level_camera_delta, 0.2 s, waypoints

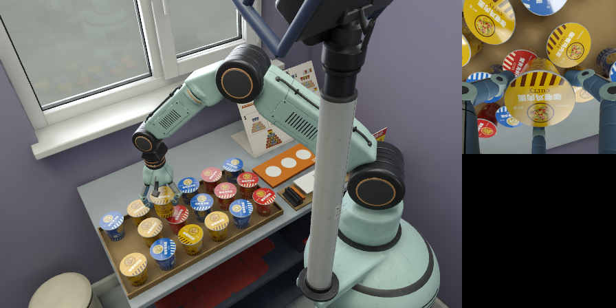R -252 845 793, -2 100 1, -91 -2 42, 69, tips 0 -41 147, 37 22 146, -37 21 146. Base. Camera 1014, -3 65 76, 100 4 0

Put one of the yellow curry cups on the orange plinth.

R552500538500496499485t500510498i487493498m513493497 B500500500
